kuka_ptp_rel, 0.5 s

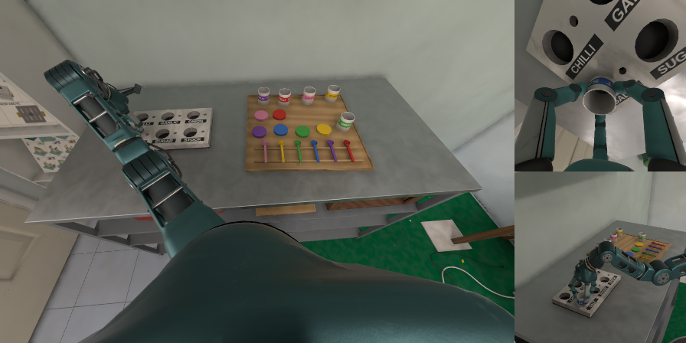R joints -33 69 57 -16 -82 -154, 645 336 62, 10 10 -99, -99 -8 -11, 45, tips 0 -30 152, 26 15 152, -27 16 152. Torso joints 431. Base. Camera 98 -15 496, 53 -11 -84, -21 -98 0

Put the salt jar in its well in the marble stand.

PTP_REL {A1 -0.05, A2 -0.53, A3 -0.09, A4 -0.06, A5 0.58, A6 0.22}
GRIP(50.1)
SET_thumb({thumb_x 0.0, thumb_y -13.7, thumb_z 3.7})
SET_index({index_x 14.3, index_y 9.7, index_z 4.6})
SET_middle({middle_x -14.2, middle_y 9.1, middle_z 4.6})
